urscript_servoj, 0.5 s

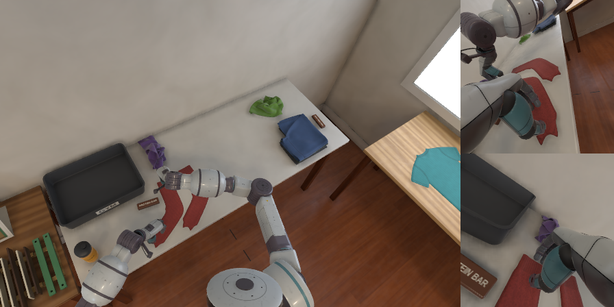R joints 114 27 -73 89 43 -83 64, 909 -28 46, 3 -1 -100, 100 -9 3, 35, tips 21 30 153, 30 86 154, 6 86 154. L joints 115 61 -79 120 89 -56 -5, 656 142 46, 1 -2 -100, -46 89 -3, 36, tips 21 -30 153, 29 -86 155, 6 -86 154. Torso joints 272. Base. Camera 142 183 1546, 41 -36 -84, -55 -83 8
servoj([1.9835, 0.4644, -1.2774, 1.5561, 0.7508, -1.4545, 1.1106]) # right
rq_move(180) # right
set_thumb([0.021, 0.030, 0.153]) # right
set_index([0.030, 0.086, 0.154]) # right
set_middle([0.006, 0.086, 0.154]) # right
servoj([2.0143, 1.0729, -1.3715, 2.1021, 1.5568, -0.9709, -0.0865]) # left
rq_move(179) # left
set_thumb([0.021, -0.030, 0.153]) # left
set_index([0.029, -0.086, 0.155]) # left
set_middle([0.006, -0.086, 0.154]) # left
set_torso([0.272])
set_base([0.000, 0.000, 0.0000])

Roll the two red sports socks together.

servoj([1.9583, 0.4626, -1.2908, 1.5507, 0.7281, -1.4299, 1.1227]) # right
servoj([1.9816, 1.0702, -1.3881, 2.1051, 1.5172, -0.9386, -0.0826]) # left
rq_move(178) # left
set_middle([0.006, -0.086, 0.155]) # left
